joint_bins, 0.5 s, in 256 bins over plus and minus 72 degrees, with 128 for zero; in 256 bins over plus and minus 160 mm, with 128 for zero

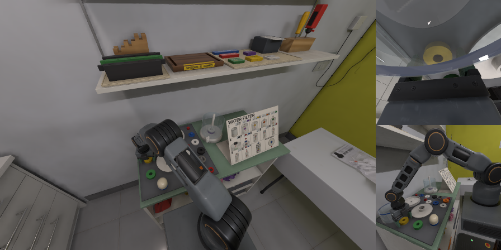R joints -27 53 84 0 43 37, 531 235 26, 0 0 -100, -18 -98 0, 73. Torso joints 511. Base. Camera 18 139 744, 69 -25 -68, -33 -94 0

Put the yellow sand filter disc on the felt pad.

128 129 128 128 128 128 121 128 128 128 128
